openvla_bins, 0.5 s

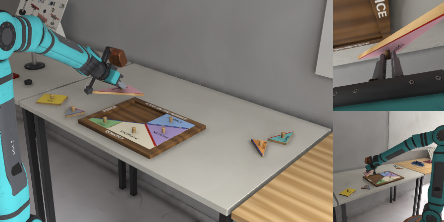R -179 -100 1791, 46 34 82, -79 -28 55, 12. Base. Camera 776, 1 -90 -43

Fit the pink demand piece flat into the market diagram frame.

149 137 117 134 195 150 0 128 128 128
